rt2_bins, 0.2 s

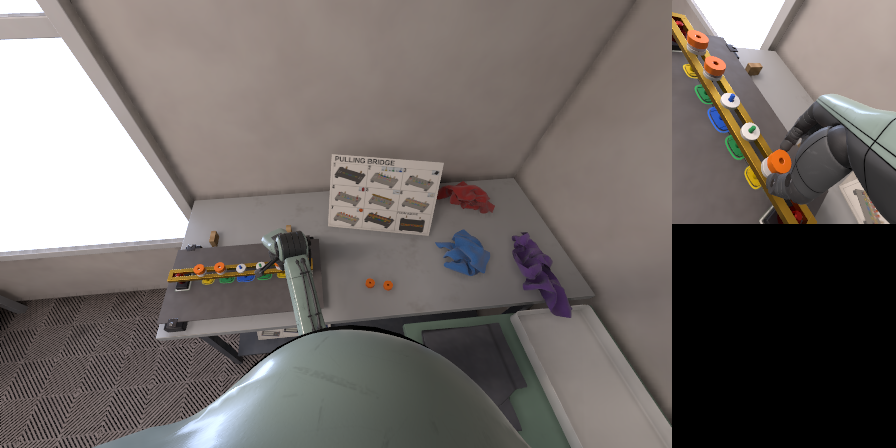R 528 282 137, 0 0 -100, 73 68 0, 22, tips 20 28 149, 20 85 150, 8 53 90, -13 48 80. Base. Head 10 53. Camera 103 13 948, 60 10 -80, 17 -98 0

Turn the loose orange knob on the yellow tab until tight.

0 128 128 128 127 129 177 205 128 128 128 128 128 128 128 128 128 128 128 128 128 128 128 128 128
